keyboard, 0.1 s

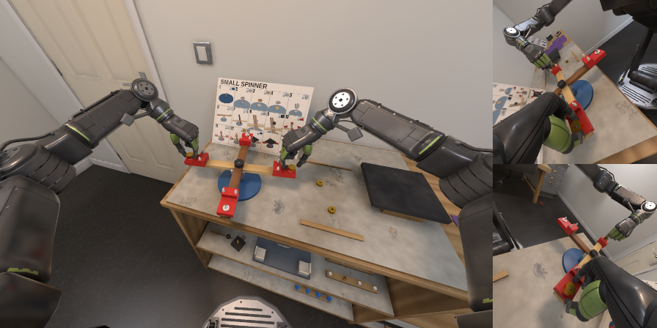R 150 377 390, 0 100 0, -99 0 -13, 20, tips 14 22 124, 15 71 125, 6 43 74, -10 40 66, -21 39 59. L -199 376 441, 0 100 0, -97 0 24, 9, tips 15 -29 124, 15 -62 125, 7 -45 62, -11 -44 56, -22 -42 51. Base. Head 3 44. Camera 511, 0 69 72, 100 0 0

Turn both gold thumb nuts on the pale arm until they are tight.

R> d1 s2 e2 x4 thumb 1 4 0 index -1 -3 0 L> x9 thumb 0 5 2 index -1 -6 2
